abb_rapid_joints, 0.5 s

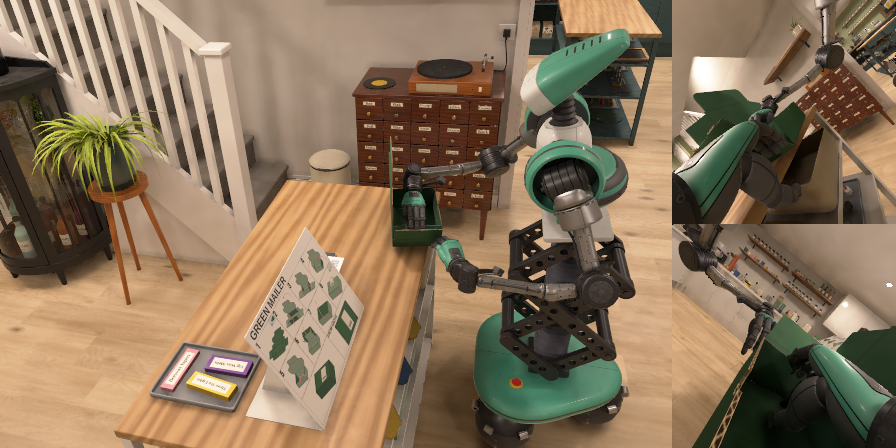R joints 43 19 -42 83 102 -70 -73, 449 72 839, -11 54 -83, -18 81 55, 66, tips 15 8 125, 21 89 125, 4 89 126, -13 89 122, -27 89 109. L joints -21 22 16 121 102 -69 -85, 348 168 812, 32 -58 -75, -25 71 -66, 55, tips 15 -11 124, 21 -83 126, 4 -81 125, -13 -83 122, -28 -84 110. Torso joints 222. Base. Camera 248 1603 1884, 25 -80 -55, -96 -26 -6
T_ROB_R: MoveAbsJ [43.4,19.3,-42.3,83.4,102.1,-69.9,-73.2], vmax, fine, tool0;
T_ROB_R: g_MoveTo 65.6;
T_ROB_R: Set_thumb [14.7,8.0,124.6];
T_ROB_R: Set_index [21.0,88.7,125.4];
T_ROB_R: Set_middle [4.4,88.5,125.6];
T_ROB_R: Set_ring [-13.0,89.3,121.8];
T_ROB_R: Set_little [-27.4,89.5,109.1];
T_ROB_L: MoveAbsJ [-21.0,21.6,16.2,120.8,101.9,-69.0,-85.0], vmax, fine, tool0;
T_ROB_L: g_MoveTo 55.3;
T_ROB_L: Set_thumb [14.9,-11.3,124.3];
T_ROB_L: Set_index [21.0,-82.6,125.6];
T_ROB_L: Set_middle [4.4,-80.6,125.3];
T_ROB_L: Set_ring [-12.6,-82.6,121.8];
T_ROB_L: Set_little [-27.6,-84.4,109.6];
Set_torso [221.6];
Set_base [0.0,0.0,0.0];

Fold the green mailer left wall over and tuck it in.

T_ROB_R: MoveAbsJ [43.7,19.7,-42.1,84.1,102.2,-70.4,-71.9], vmax, fine, tool0;
T_ROB_R: g_MoveTo 79.4;
T_ROB_R: Set_thumb [14.8,-5.8,122.4];
T_ROB_R: Set_index [21.0,88.1,125.4];
T_ROB_R: Set_middle [4.4,88.7,125.6];
T_ROB_R: Set_ring [-13.0,89.5,121.8];
T_ROB_R: Set_little [-28.4,92.7,108.0];
T_ROB_L: MoveAbsJ [-15.9,28.6,18.8,118.1,106.7,-76.8,-79.0], vmax, fine, tool0;
T_ROB_L: g_MoveTo 56.9;
T_ROB_L: Set_thumb [14.9,-11.4,124.3];
T_ROB_L: Set_index [21.0,-82.7,125.6];
T_ROB_L: Set_middle [3.2,-83.6,124.8];
T_ROB_L: Set_ring [-12.9,-81.9,121.7];
Set_base [0.2,-0.1,0.0];
